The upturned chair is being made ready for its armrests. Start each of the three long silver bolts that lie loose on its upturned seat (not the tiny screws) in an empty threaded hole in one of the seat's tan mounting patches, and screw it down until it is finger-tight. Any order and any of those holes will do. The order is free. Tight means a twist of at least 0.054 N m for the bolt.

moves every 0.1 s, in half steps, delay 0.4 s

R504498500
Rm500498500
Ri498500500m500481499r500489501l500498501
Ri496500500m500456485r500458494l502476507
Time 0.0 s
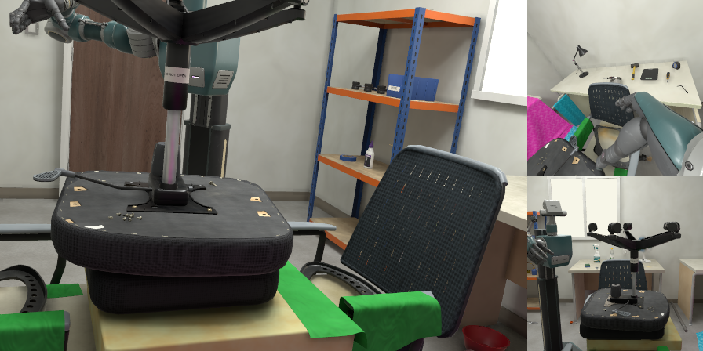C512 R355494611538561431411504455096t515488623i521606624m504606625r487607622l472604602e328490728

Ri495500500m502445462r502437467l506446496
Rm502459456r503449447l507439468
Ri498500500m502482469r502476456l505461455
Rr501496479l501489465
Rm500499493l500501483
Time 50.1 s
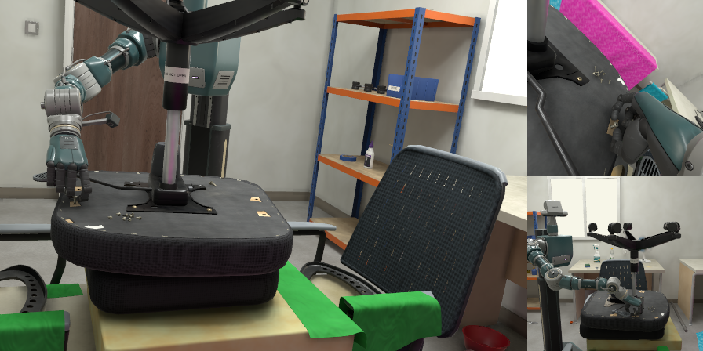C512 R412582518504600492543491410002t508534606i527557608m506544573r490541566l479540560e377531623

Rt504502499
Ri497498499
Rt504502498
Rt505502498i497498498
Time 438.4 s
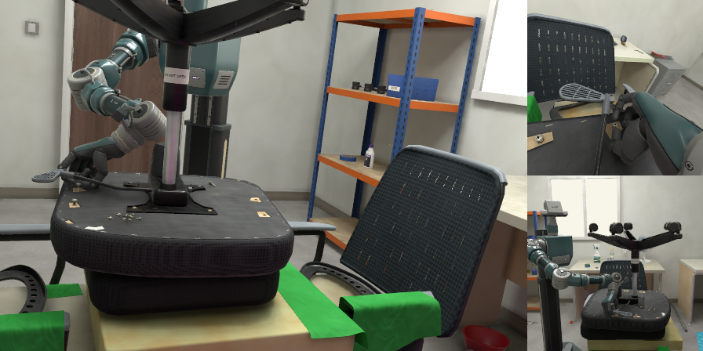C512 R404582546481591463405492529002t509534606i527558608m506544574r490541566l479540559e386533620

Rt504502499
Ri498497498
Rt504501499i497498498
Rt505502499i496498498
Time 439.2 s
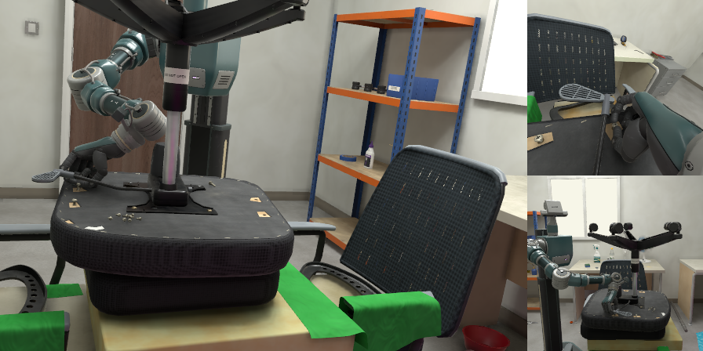C512 R404582546481591463405492529000t512537606i523555608m506544574r490541566l479540559e386533620

Rt502499500i499502500
Rt502498499i500505500
R502500501t501497499i499505500
Rt498498499i502503500
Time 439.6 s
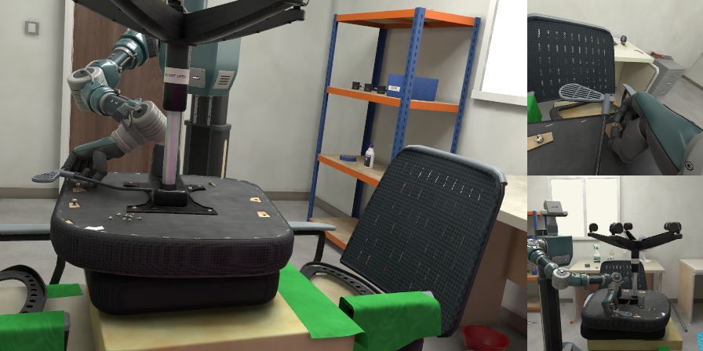C512 R404582546481591463405492529000t517535607i519556608m506544574r490541566l479540559e386533620

Rt493500500i506500500
Rt490501501i509497500
Rt491502501i507496500
Rt496503500i503496500
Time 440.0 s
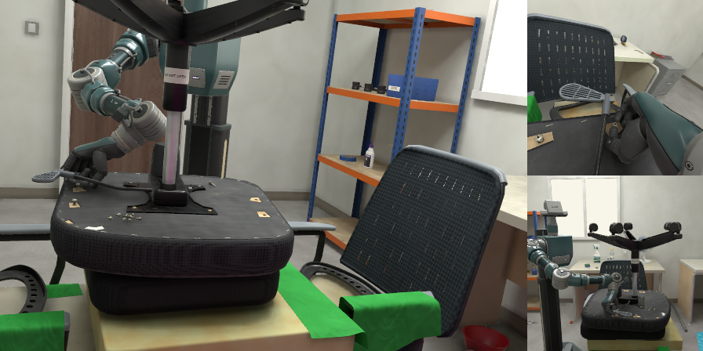C512 R404582546481591463405492529004t519533606i518560608m506544574r490541566l479540559e386533620

Rt501505499i498495499
Rt505507498i496494498
Rt505505499
hold
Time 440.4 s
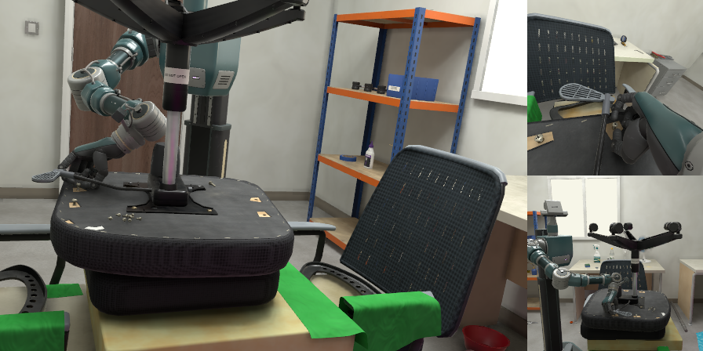C512 R404582546481591463405492529001t508535606i527557608m506544574r490541566l479540559e386533620

Rt504502500i498497499
Ri497497498
Rt505501499
Rt505502498i496497498
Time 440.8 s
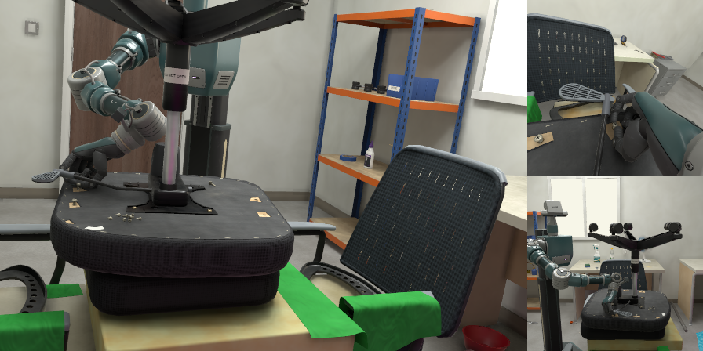C512 R404582546481591463405492529000t511539606i525554608m506544574r490541566l479540559e386533620

Rt506502498
Ri497497498
Rt505504498
Rt502499500i499501500
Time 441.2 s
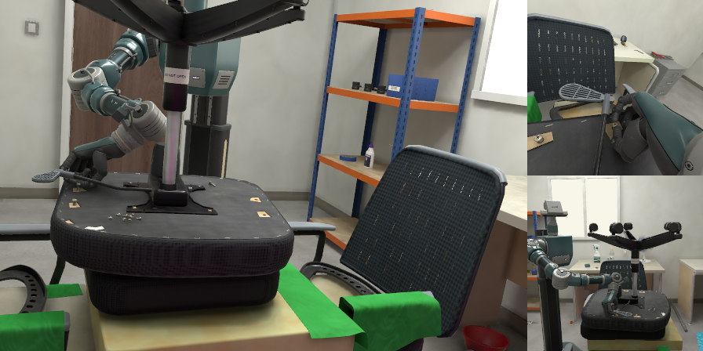C512 R404582546481591463405492529000t513537607i523555608m506544574r490541566l479540559e386533620

Rt502498499i500504500
Rt501497499i499505500
Rt499498500i501504500
Rt495499500i505501500
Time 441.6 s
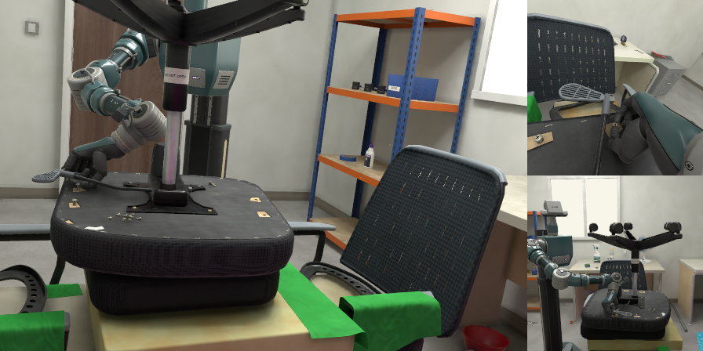C512 R404582546481591463405492529000t517535606i519556608m506544574r490541566l479540559e386533620

Rt491501500i508498500
Rt490502500i508496500
Rt494503500i504496499
Rt500504500i500495499
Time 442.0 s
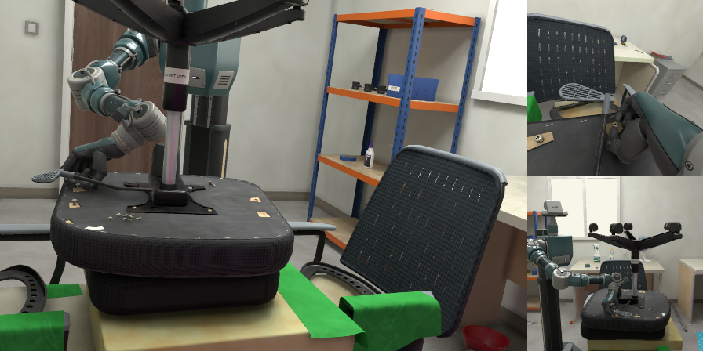C512 R404582546481591463405492529005t517533606i520561608m506544574r490541566l479540559e386533620

Rt504506500i497494499
Rt505506499i496494499
Rt504504499i497496499
hold
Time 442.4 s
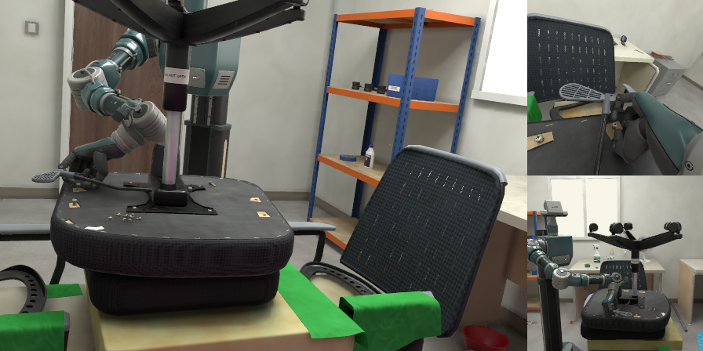C512 R404582546481591463405492529000t508535606i527557608m506544574r490541566l479540559e386533620

Rt504502499i497498498
Rt505501499
Ri496498498
Rt505502498
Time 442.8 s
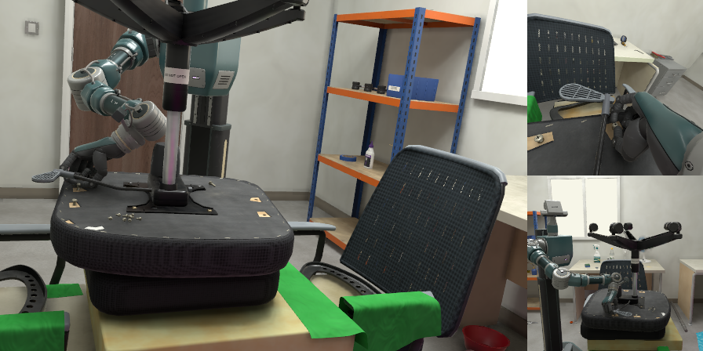C512 R404582546481591463405492529000t511538606i525554608m506544574r490541566l479540559e386533620

Rt505503498i497497498
Rt505504498
hold
Rt502499499i500502500
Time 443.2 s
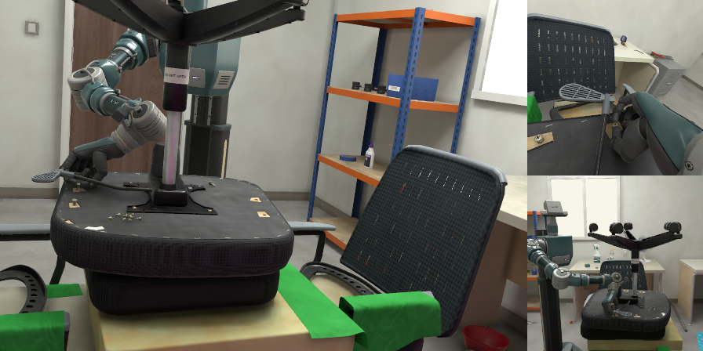C512 R404582546481591463405492529000t514536607i521555608m506544574r490541566l479540559e386533620

Rt501497499i499505500
Ri500505500
Rt497498500i503503500
Rt493500500i507500500
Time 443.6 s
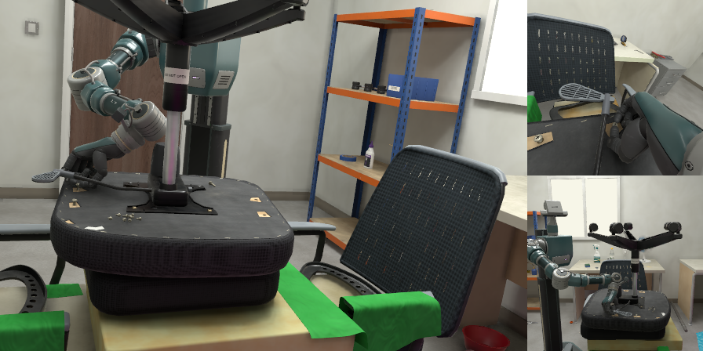C512 R404582546481591463405492529000t518535607i519556608m506544574r490541566l479540559e386533620

Rt490502500i508497500
Rt492503500i506496500
Rt497504500i502495500
Rt502505500i498494499
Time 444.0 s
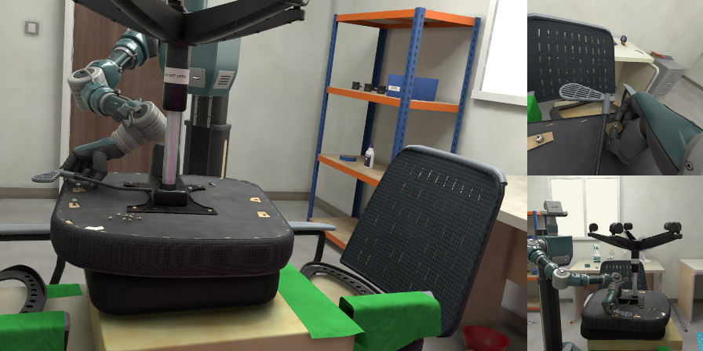C512 R404582546481591463405492529005t515533606i522561608m506544574r490541566l479540559e386533620

Rt505506499i496494498
hold
Rt504502499
Ri498497499
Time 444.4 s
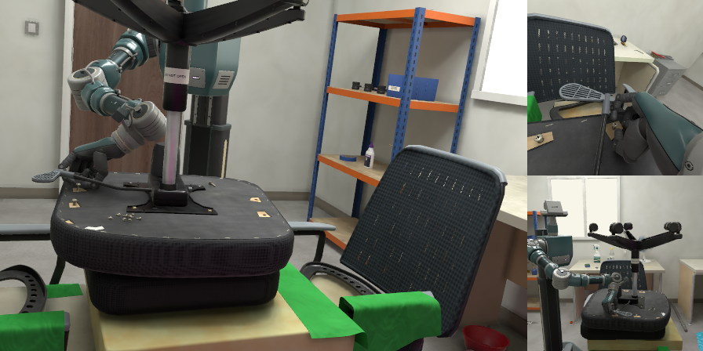C512 R404582546481591463405492529000t509537606i527555608m506544574r490541566l479540559e386533620

Rt504501499i497498499
Rt505502499
Rt505502499i496498498
Rt506503498
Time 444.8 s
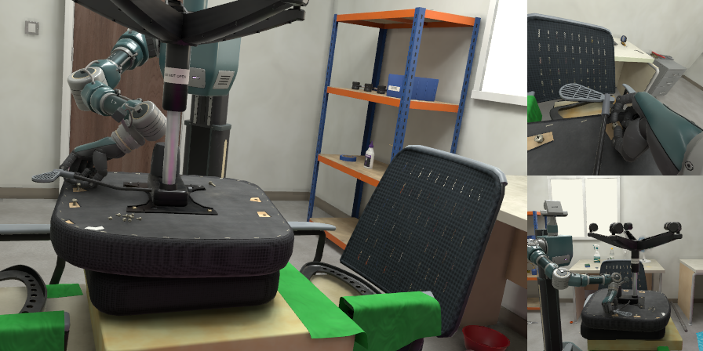C512 R404582546481591463405492529000t512538606i525554608m506544574r490541566l479540559e386533620

hold
hold
Rt502499500i499501500
Rt502498500i499504500
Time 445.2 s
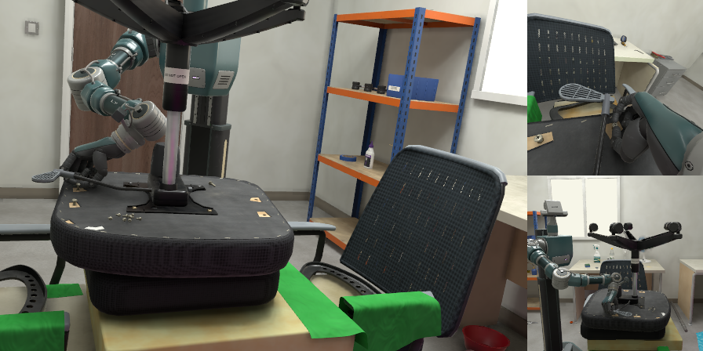C512 R404582546481591463405492529000t514536606i521556608m506544574r490541566l479540559e386533620

Rt502497500i499505500
Rt498498500i501503500
Rt494499500i505501500
Rt490501500i508498500
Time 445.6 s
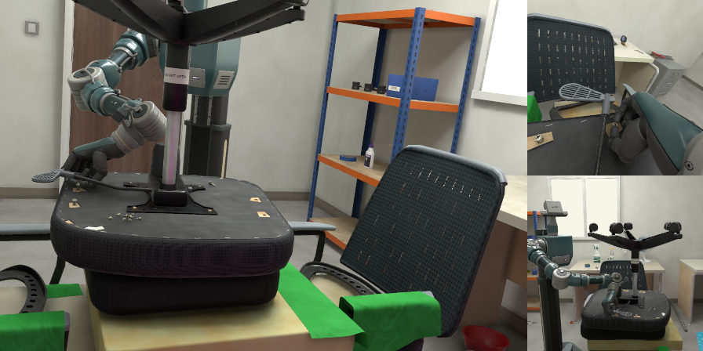C512 R404582546481591463405492529000t518535606i519557608m506544574r490541566l479540559e386533620

Rt491502500i508497500
Rt495503500i504496500
Rt501505499i499494499
Rt504506499i496493499
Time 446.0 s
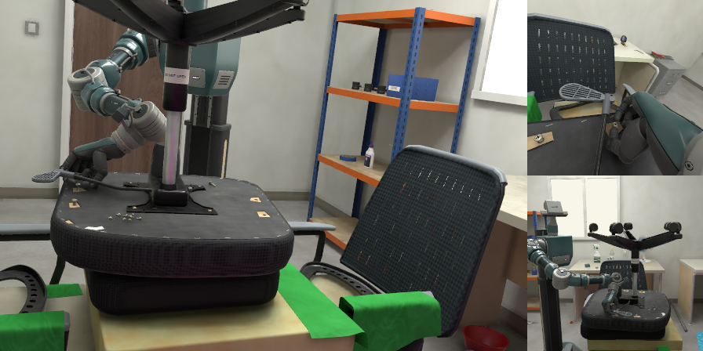C512 R404582546481591463405492529004t515533606i522560608m506544574r490541566l479540559e386533620

Rt505505499
hold
Rt504502499i498497498
Ri497498498
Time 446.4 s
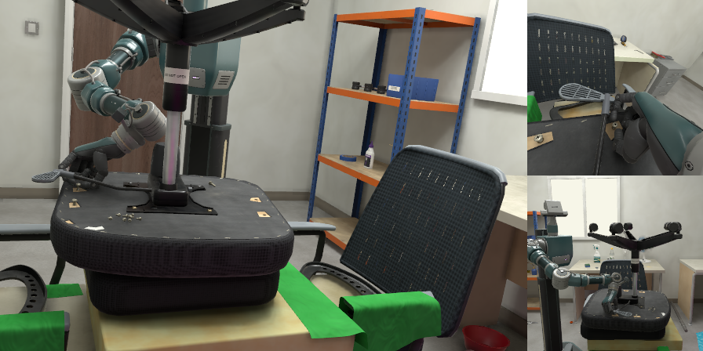C512 R404582546481591463405492529000t509537606i526555608m506544574r490541566l479540559e386533620

Rt505501499
Rt505502499i496498498
Rt506502498
Rt505503498i497497498
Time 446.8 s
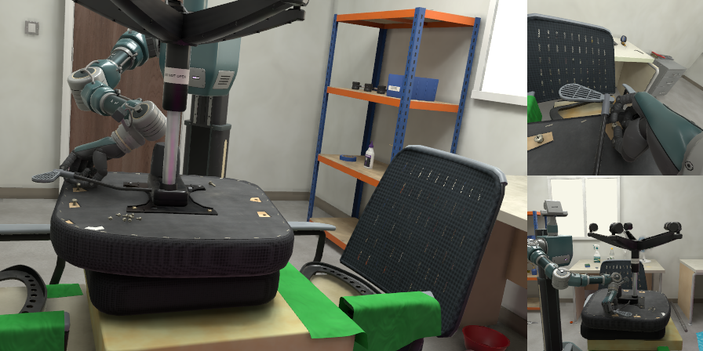C512 R404582546481591463405492529000t512538606i525554608m506544574r490541566l479540559e386533620

Rt505503498
Rt502500500i499501500
Rt502498500i500503500
Rt501497499i499505500
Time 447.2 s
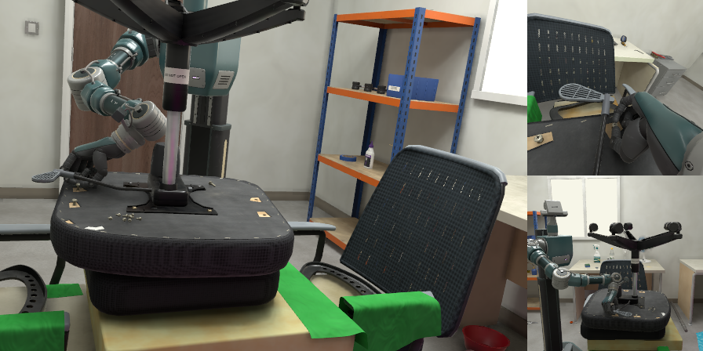C512 R404582546481591463405492529000t515536606i520556608m506544574r490541566l479540559e386533620

Rt500498499i500504500
Rt496499500i504502500
Rt492501501i508499500
Rt490502501i508497500
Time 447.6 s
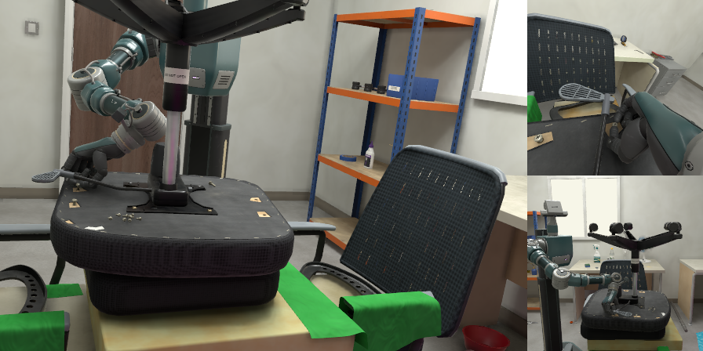C512 R404582546481591463405492529002t518534606i519558608m506544574r490541566l479540559e386533620

Rt493503500i505496500
Rt498504499i500495499
Rt503505499i497494499
Rt505506499i496493498
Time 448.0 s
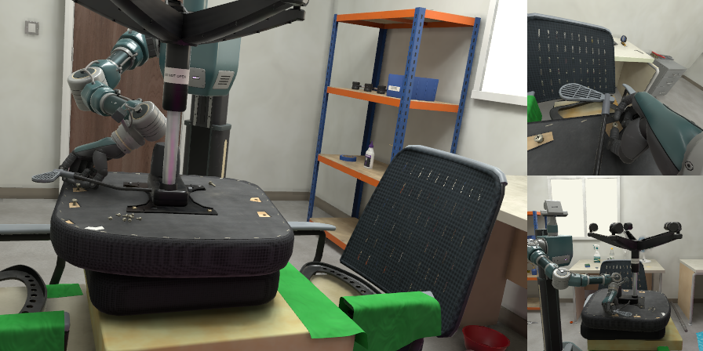C512 R404582546481591463405492529004t513533606i524560608m506544574r490541566l479540559e386533620

Rt504504500i497496499
hold
Rt504502499
Rt505502498i498498498
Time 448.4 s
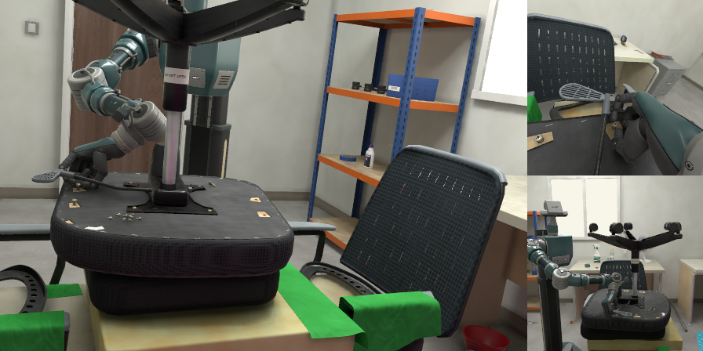C512 R404582546481591463405492529000t510538606i525554608m506544574r490541566l479540559e386533620

Ri497498498
R500502500t505502498i496498498
Rt506502498
hold
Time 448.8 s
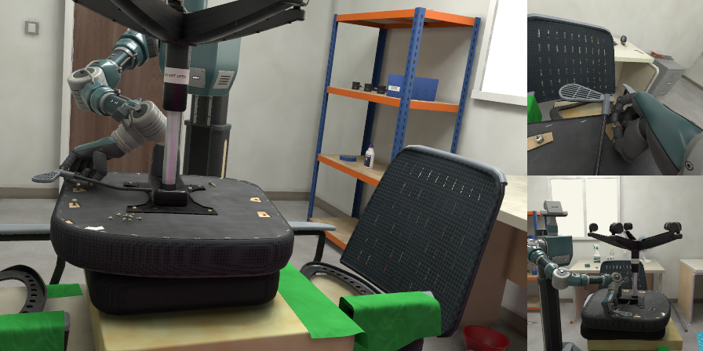C512 R404582546481591463405492529000t511538606i524554608m506544574r490541566l479540559e386533620

Ri499497499
Rt502499500i499502500
Rt502498500i499505500
Rt501497500i499505500
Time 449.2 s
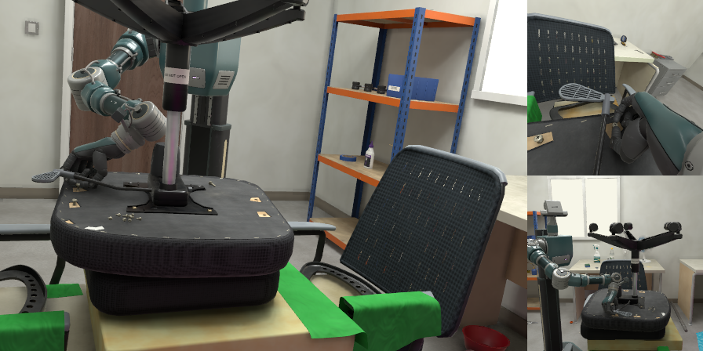C512 R404582546481591463405492529000t516535606i520555608m506544574r490541566l479540559e386533620

Rt498498500i502503500
Rt493500500i506500500
Rt491502500i509497500
Rt491502500
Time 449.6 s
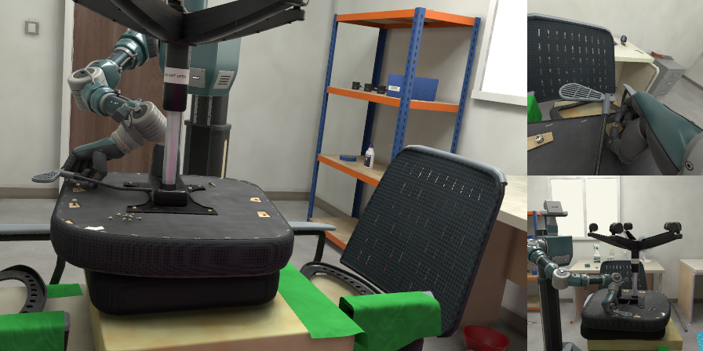C512 R404582546481591463405492529003t518534606i518559608m506544574r490541566l479540559e386533620

Rt497503500i503496500
Rt501505499i498495499
Rt504507499i496493499
Rt504505499
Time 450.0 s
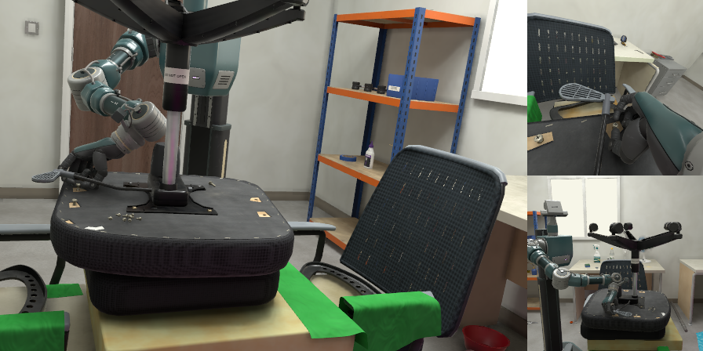C512 R403582546481591463405492529003t511534606i526559608m506544574r490541566l479540559e386533620

Rt504503500
Rt504502499i498497498
Rt504502499i497498498
Rt505502499
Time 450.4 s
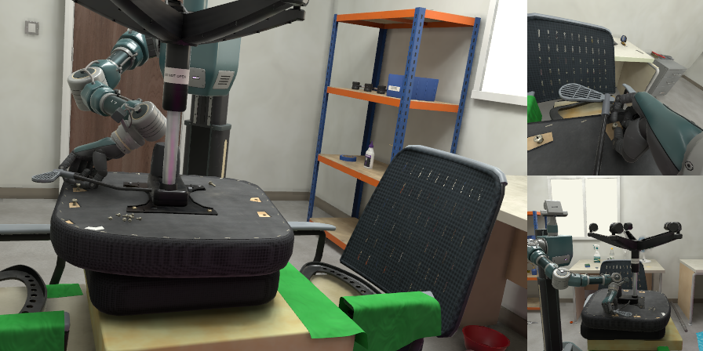C512 R403582546481591463405492529000t510538606i525553608m506544574r490541566l479540559e386533620

Rt506502498i497498498
Rt506502498i497497498
Rt506503498i497497498
hold
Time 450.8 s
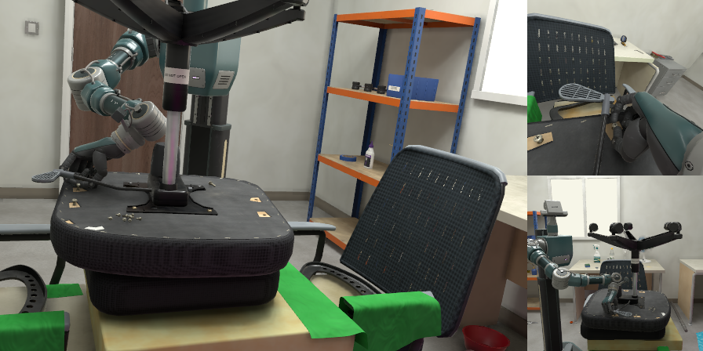C512 R403582546481591463405492529000t512537606i523554608m506544574r490541566l479540559e386533620

Rt503500500i499501500
Rt502498499i499504500
Ri499505500
Rt499498500i501504500
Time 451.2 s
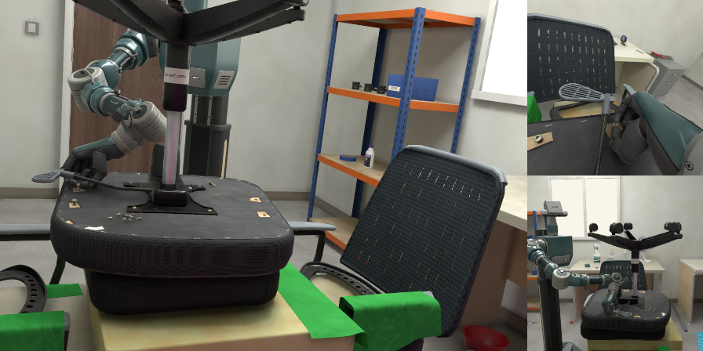C512 R403582546481591463405492529000t516535606i519555608m506544574r490541566l479540559e386533620

Rt495499500i505502500
Rt491501500i508499500
Rt490502500i508496500
Rt494503500i504495500
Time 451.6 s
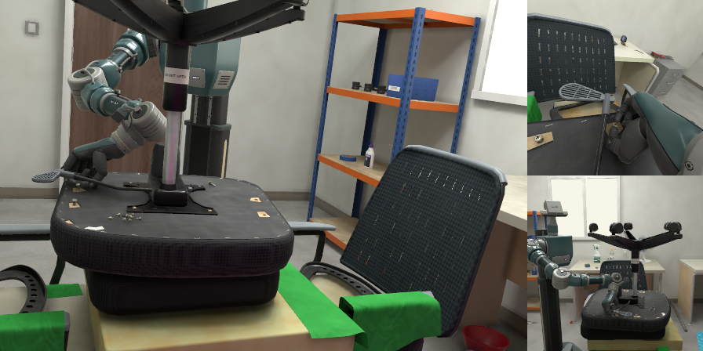C512 R403582546481591463405492529004t518533606i518560608m506544574r490541566l479540559e386533620

Rt500504500i500495499
Rt504506499i497494498
Rt505506499i496494498
Rt504504499i497496499
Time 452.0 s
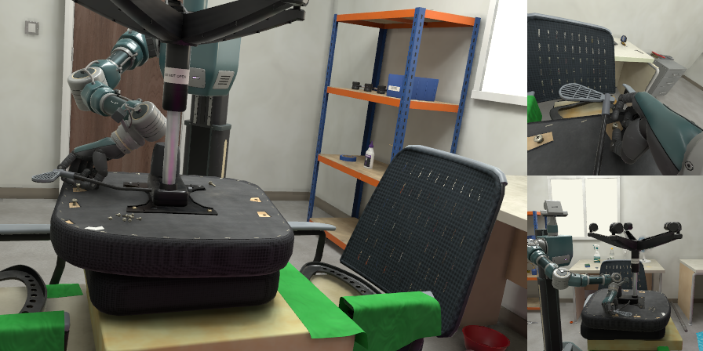C512 R403582546481591463405492529002t509534606i527558608m506544574r490541566l479540559e386533620

Rt504502499
Rt504502499i497498499
Rt505502499
Rt505502499i497498498
